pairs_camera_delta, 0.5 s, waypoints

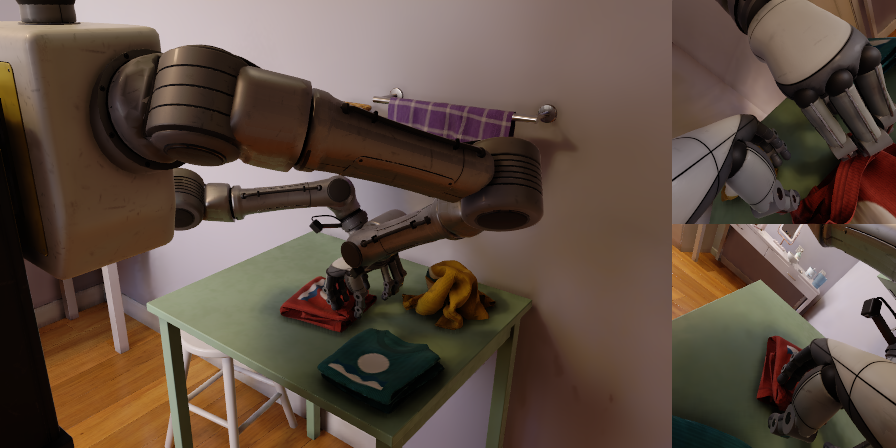R 23 177 1200, 6 90 44, -71 -27 65, 41, tips 14 22 134, 24 80 135, 7 80 135, -11 80 131. L 91 146 1285, 7 89 45, -77 -24 59, 42, tips 14 -21 134, 25 -80 136, 6 -79 135, -11 -80 131. Base. Camera 662, 0 -93 -36

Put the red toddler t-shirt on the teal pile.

R: position x=-17 y=-49 z=-38 rotation rx=+3.0 ry=+12.4 rz=+4.3 grip=+1 thumb thumb_x=+0 thumb_y=-1 thumb_z=+0 index index_x=+0 index_y=+1 index_z=+0 middle middle_x=+0 middle_y=+0 middle_z=+0 ring ring_x=+0 ring_y=+1 ring_z=+0 | L: position x=-17 y=-41 z=-12 rotation rx=+2.9 ry=+0.8 rz=-2.2 grip=-1 thumb thumb_x=+1 thumb_y=+0 thumb_z=+0 index index_x=+0 index_y=-1 index_z=+0 middle middle_x=+0 middle_y=+0 middle_z=+1 ring ring_x=+0 ring_y=-1 ring_z=+0 | base forward=+0 left=+0 turn_left=+0.0
